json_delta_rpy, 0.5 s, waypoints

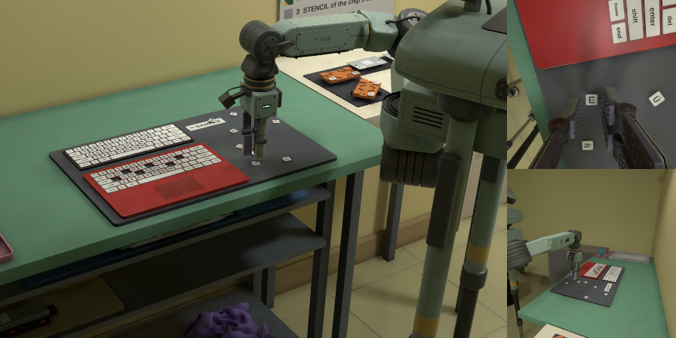R 575 -10 44, 1 1 -100, 82 -57 0, 24. Base. Camera -258 1358 877, 46 -75 -48, -84 -54 3

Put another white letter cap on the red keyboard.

{"arm": {"position": {"x": -0.5, "y": -0.4, "z": -18.8}, "rotation": {"roll": -0.5, "pitch": 0.1, "yaw": -0.2}}, "base": {"forward": -0.1, "left": 0.0, "turn_left": 0.0}}
